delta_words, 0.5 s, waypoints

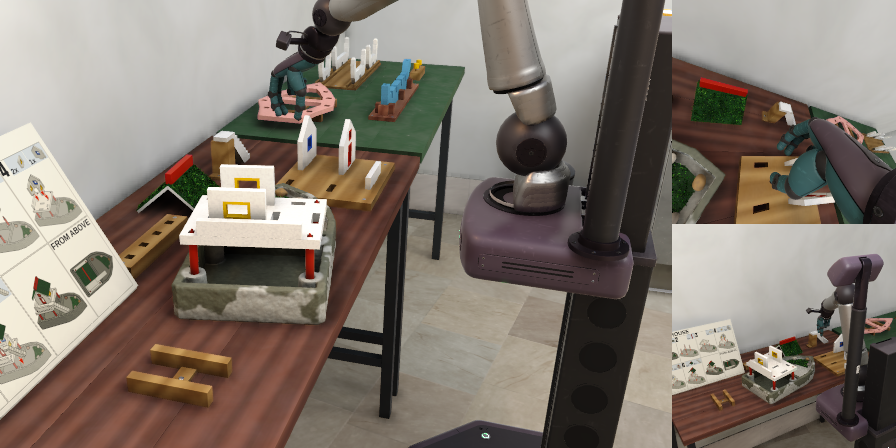R -93 434 1462, 1 100 -1, -71 2 70, 34, tips 15 22 124, 24 71 126, 7 71 125, -10 40 66, -21 39 59. Camera 635, 0 43 90, 100 -1 0

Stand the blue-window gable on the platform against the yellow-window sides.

R right 31 down 40 away 188 ccw 29 tipleft 1t500500500i500500500m500500500r500500500l500500500
